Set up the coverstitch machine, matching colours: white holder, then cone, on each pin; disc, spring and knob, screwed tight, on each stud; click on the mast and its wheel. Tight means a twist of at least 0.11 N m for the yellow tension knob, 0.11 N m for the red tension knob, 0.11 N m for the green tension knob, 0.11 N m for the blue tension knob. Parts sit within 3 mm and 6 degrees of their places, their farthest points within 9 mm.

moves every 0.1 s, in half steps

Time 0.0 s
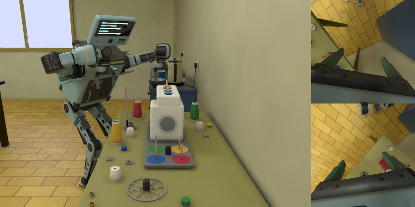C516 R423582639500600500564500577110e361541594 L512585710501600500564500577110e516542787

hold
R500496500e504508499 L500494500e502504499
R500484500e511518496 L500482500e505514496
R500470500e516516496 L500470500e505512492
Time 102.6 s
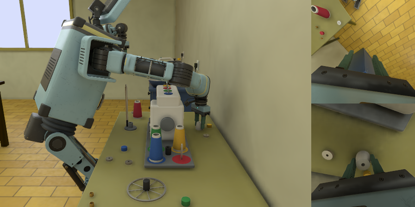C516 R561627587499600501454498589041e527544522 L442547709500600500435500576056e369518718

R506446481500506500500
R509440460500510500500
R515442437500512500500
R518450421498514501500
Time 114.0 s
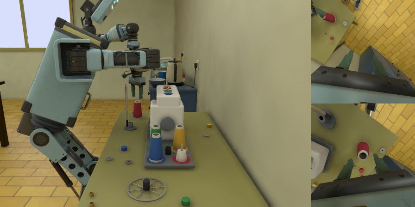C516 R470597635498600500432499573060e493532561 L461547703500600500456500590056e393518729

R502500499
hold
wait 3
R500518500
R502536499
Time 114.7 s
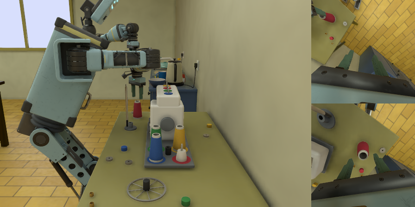C516 R470597635499600501432499573060e493532561 L461547703500600500456500590056e393518730

R501548497
R499550498
R500542500
R500528500
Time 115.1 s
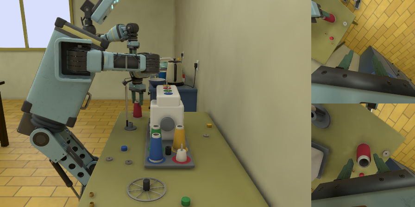C516 R470609635498600500432499574060e493538561 L461547703500600500456500590056e393518730

R500514500
hold
hold
hold
R500500500500500500460
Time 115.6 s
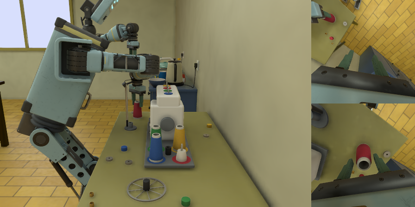C516 R470610635499600501432499574060e493539561 L461547703500600500456500590056e393518730

R500500500500500500460
R500500500500500500460
R500500500500500500460
R500500500500500500490
R500500500500500500490
R500500500500500500490
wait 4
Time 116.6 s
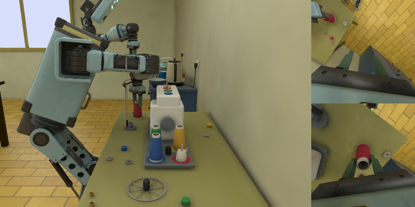C516 R470610635499600501432499574042e493539561 L461547703500600500456500590056e393518730

R500478500
R500454500500502500500
R502428499500506500500
R501410497500510500500
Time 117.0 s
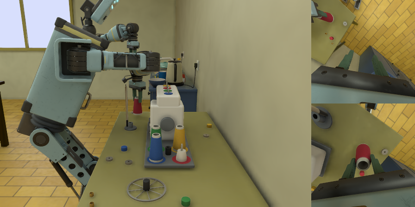C516 R470601635499600501434499575042e493534561 L461547703500600500456500590056e393518730

R503398490500510500500
R504394482500510500500e508436480
R505392473500512500500e509434467
R508396463500512500500e508440463
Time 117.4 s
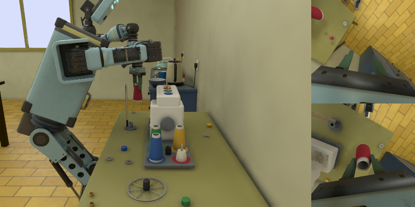C516 R471582632499600501439499579042e495521556 L461547703500600500456500590056e393518730

R511402449500512500500
R513412438498512501500
R515422426501510502500
R518434415501510502500
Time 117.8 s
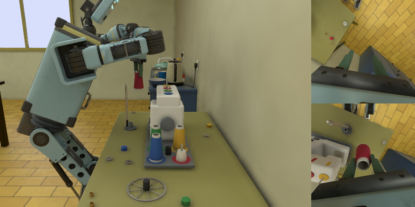C516 R474559617499600501447498585042e498511542 L461547703500600500456500590056e393518730

R518450404498512501500
R520460397498512501500e502480401
R523472394498512501500e498490392
R524478393500510500500e493500388
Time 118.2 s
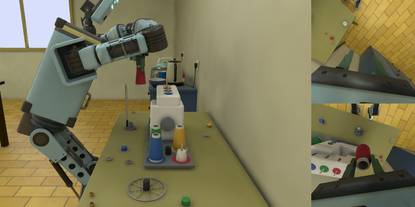C516 R479550596499600501454499589042e498507521 L461547703500600500456500590056e393518730

R526482392500510500500e484502388
R526484392498512501500
R531484393498512501500
R534486396499510503500
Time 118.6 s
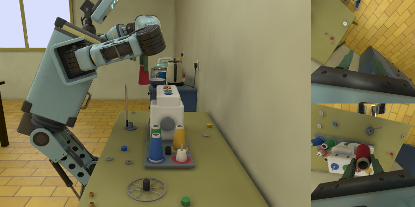C516 R485546572500600501462499592042e494509496 L461547703500600500456500590056e393518729

R536484395499510503500
R538484396498512501500e450510405
R541482397499512498500
R544480399499512498500
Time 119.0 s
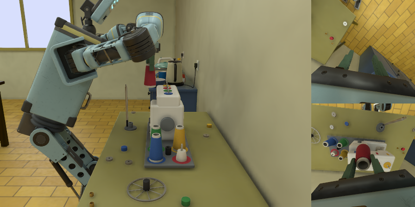C516 R494542550500600502470498595042e483512476 L461547703500600500456500590056e393518730

R546482400498510501500
R549484401498510501500
R551484402500512500500
R553486401499512498500
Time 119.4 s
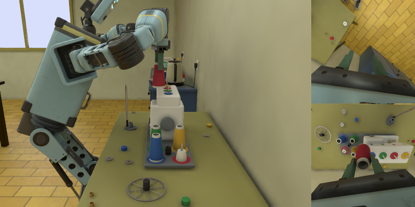C516 R503539531499600502476498597042e474516464 L461547703500600500456500590056e393518730

R556492403497512499500e465510468
R555502405498510501500e467502474
R555518407497510499500
R550538411499510498500
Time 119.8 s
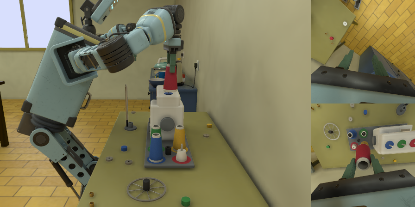C516 R516539507499600501486499599042e466518457 L461547703500600500456500590056e393518730

R544562422499512498500
R538580435497512499500
R529596451497510499500
R522604466500510500500
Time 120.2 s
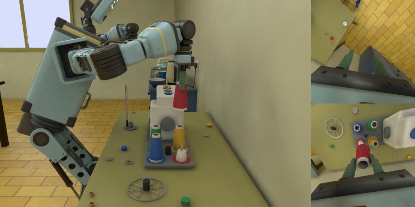C516 R524555493500600501494499600042e461524453 L461547703500600500456500590056e393518729

R513606478500510500500
R507604485499510498500
R502592493499510498500
R499576498500508500500
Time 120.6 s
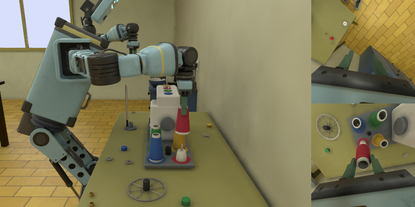C516 R527577489500600501502499600042e458529451 L461547703500600500456500590056e393518730

R500552500
R500532500
R500516500
hold
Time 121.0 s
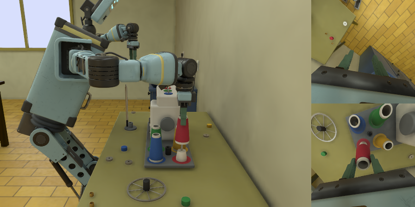C516 R527586489500600501504499600042e458531451 L461547703500600500456500590056e393518730

hold
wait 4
R501504502
R501508504
R499512503
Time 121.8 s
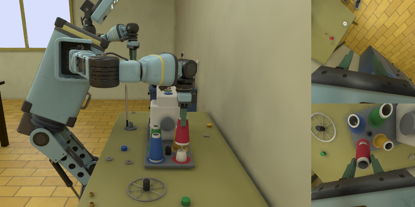C516 R527587489500600501504499600042e458531452 L461547703500600500456500590056e393518729

R498516501
R500522500
R500530500
R500540500
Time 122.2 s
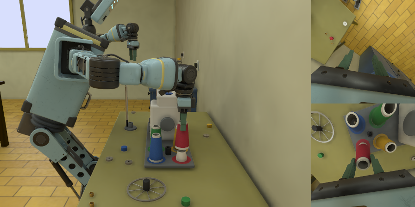C516 R527593490500600501504499600042e459532452 L461547703500600500456500590056e393518729

R499548498e503502501
R500550500
R500546500
R498538501
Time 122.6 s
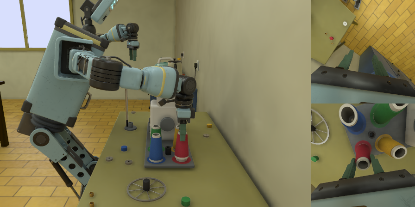C516 R527604489500600501504499600042e460533452 L461547703500600500456500590056e393518729

R498524501
R500512500
hold
hold
hold
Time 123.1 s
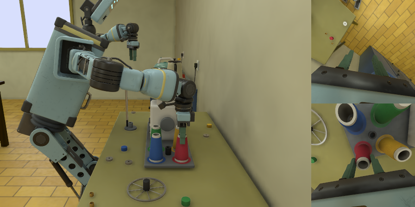C516 R527606489500600501504499600042e460534453 L461547703500600500456500590056e393518729

R500500500500500500514 L500514489500502500488
R500498500 L502532476
R500482500 L502550465500504500500
R500462500 L501562457500506500500
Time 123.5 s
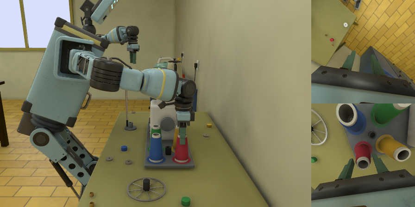C516 R527604489500600501504499600056e460533452 L462554699500600500457500590044e393519730

R499442503 L501574451500508500500
R495426508 L503582445500508500500
R488416519 L505582443500508500500
R481412528 L503582444500508500500
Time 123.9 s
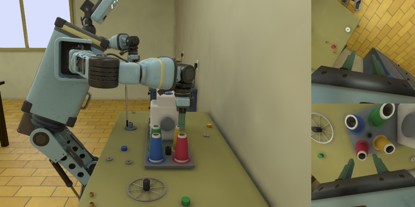C516 R525589491500600501504499600056e458531451 L462571687500600501463499593044e398523729

R475410535 L503584444499508498500e535512496
R473412538 L503582444499508498500
R472414540500502500500 L503582444500508500500
R470416541e513480506 L503584445500508500500
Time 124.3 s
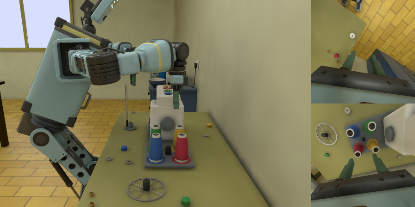C516 R519570499500600501504499600056e458528452 L463589675500600501468499595044e408526728

R470416541e516476509 L504586447497508499500
R471422538e517476511 L503584450499508498500
R476434534 L502584454500508500500
R480446527 L504584458500508500500
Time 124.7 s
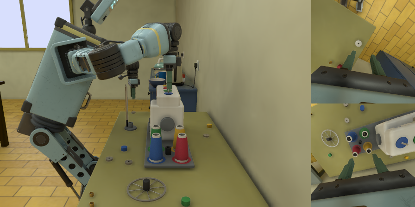C516 R513552507501600500504500600056e462523454 L464608664500600501475499597044e419534724

R487466517 L502574471e537532480
R492480512 L500560483499504498500
R496492506 L502542493
L499528498
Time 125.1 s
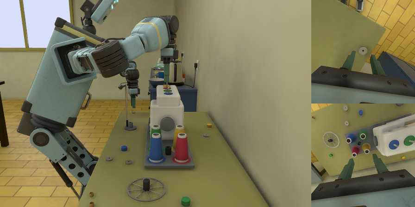C516 R510547510500600500504500600056e463521455 L464622659501600501478499598044e425540721

L500512500
L500504500
R500500500
hold
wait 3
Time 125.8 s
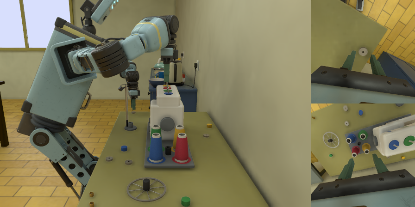C516 R510547510500600500504500600056e463521455 L464624659501600501478499598044e425541720

L500516500
L498532501
L498534501
L500526500
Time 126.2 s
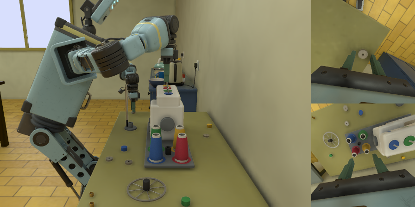C516 R510547510500600500504500600056e463521455 L464629660501600501478499598044e426544720

L499514498
L500506500
hold
hold
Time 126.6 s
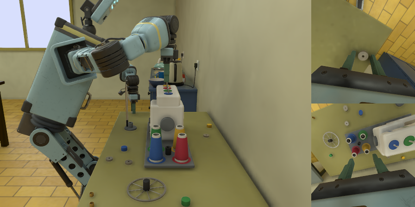C516 R510547510500600500504500600056e463521455 L464631659501600501478499598044e426545719

L500500500500500500460
L500500500500500500460
L500500500500500500466
hold
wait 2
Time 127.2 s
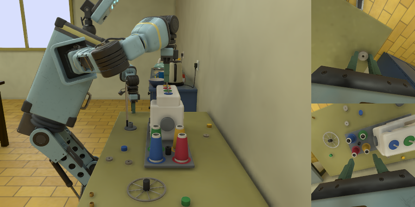C516 R510547510500600500504500600056e463521455 L464631659501600501478499598028e426545719

L500480500
L503460497500502500500
L513444483500504500500
L522436468501504502500e534466488
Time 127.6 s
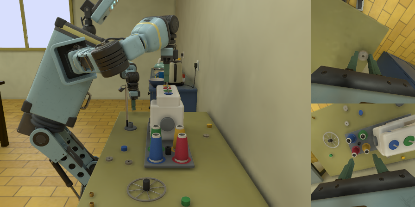C516 R510547510500600500504500600056e463521455 L465623658501600501479500598028e427542720

L532428454501506502500
L539426445500506500500
L542428442500506500500
L544430441500508500500
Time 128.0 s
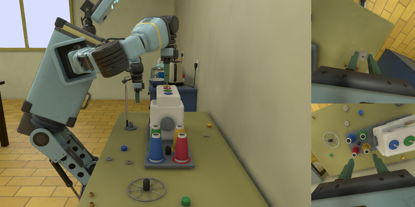C516 R510547510500600500504500600056e463521455 L473607647501600501483499599028e438535713

L546432440500508500500
L546434438500506500500
L547434436500506500500
L547434436500506500500
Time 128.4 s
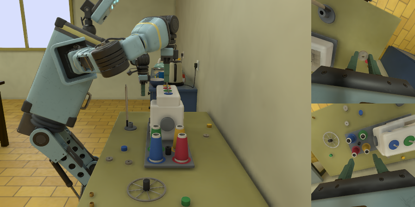C516 R510547510500600500504500600056e463521455 L483593633501600501488499599028e450528702

L547434436500506500500e544462441
L547434436500506500500e541462438
L549436435499508498500e538468435
L549438435500508500500e535470432
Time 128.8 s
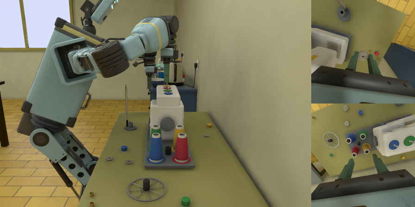C516 R510547510500600500504500600056e463521455 L492580621500600501492499600028e459520688

L549436435500506500500e531464427
L549438435499506498500
L550440433499506498500
L549442431500506500500
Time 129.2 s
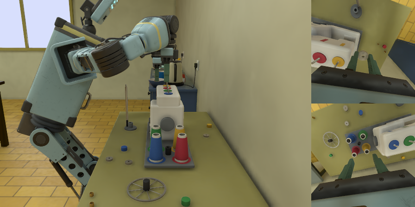C516 R510547510500600500504500600056e463521455 L504564604501600501498499600028e466514672

L549446431500506500500
L549454435499506498500
L542478446499506498500
L530502461
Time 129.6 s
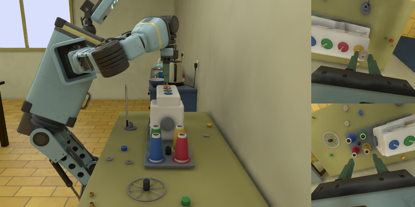C516 R510547510500600500504500600056e463521455 L514555591500600501503499600028e468510652

L518518479
L506520493
L500514500500502500500
hold
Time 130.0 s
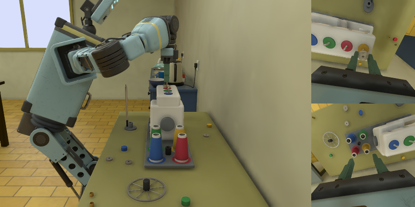C516 R510547510500600500504500600056e463521455 L516559588501600501504499600028e469512649

L500500500500500500500
L500500500
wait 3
L498508501
L499514503
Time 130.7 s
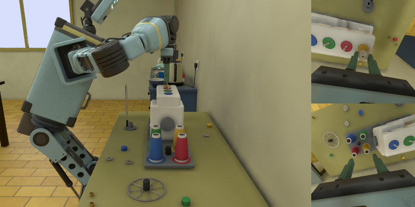C516 R510547510500600500504500600056e463521455 L516559588501600501504499600028e469512649

L499516503
L500516500
L499524498
L500532500
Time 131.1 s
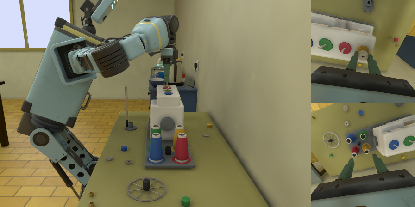C516 R510547510500600500504500600056e463521455 L516562588501600501504499600028e470514650

L500532500
L500526500
L500516500
hold
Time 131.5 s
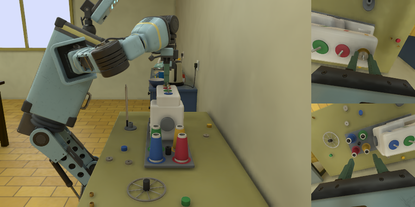C516 R510547510500600500504500600056e463521455 L516568588501600501504499600028e470517650

hold
hold
L500506500500500500512
hold
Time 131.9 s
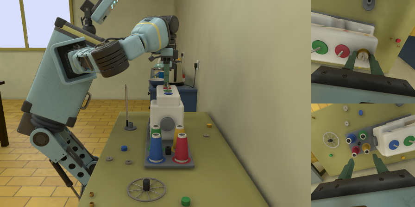C516 R510547510500600500504500600056e463521455 L516569588501600501504499600040e470517650

hold
hold
L500488500
L500470500
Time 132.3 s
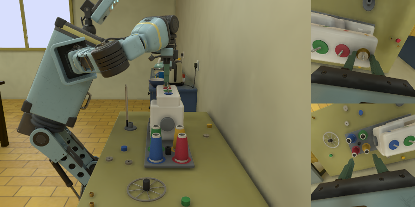C516 R510547510500600500504500600056e463521455 L516567588501600501504499600040e470517650

L504454505500500500490
L512444515500498500500
L525462533
L540504556500498500500
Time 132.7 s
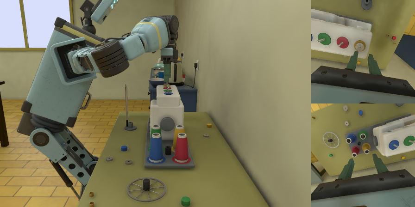C516 R510547510500600500504500600056e463521455 L519558591501600501503499600030e469512651

L542542572500496500500
L532558576500496500500
L518564577500496500500
L506566579500496500500
